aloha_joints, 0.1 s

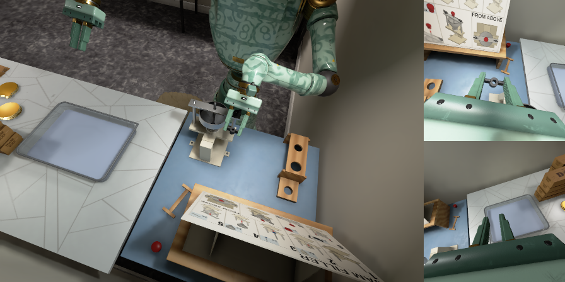R joints 71 61 -40 96 85 -86 -131, 617 -409 435, 76 3 -65, 3 -100 -1, 22. L joints 64 29 -58 105 56 -104 -90, 605 134 293, 74 0 -67, 0 -100 -1, 39. Torso joints 357. Base. Camera 1012 208 875, -49 -17 -85, -41 91 5
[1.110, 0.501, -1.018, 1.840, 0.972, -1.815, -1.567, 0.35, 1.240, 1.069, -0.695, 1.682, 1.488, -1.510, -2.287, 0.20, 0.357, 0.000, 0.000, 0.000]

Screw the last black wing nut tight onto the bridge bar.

[1.138, 0.446, -1.031, 1.928, 1.051, -1.900, -1.546, 0.01, 1.240, 1.069, -0.695, 1.682, 1.489, -1.510, -2.287, 0.20, 0.357, 0.000, 0.000, 0.000]
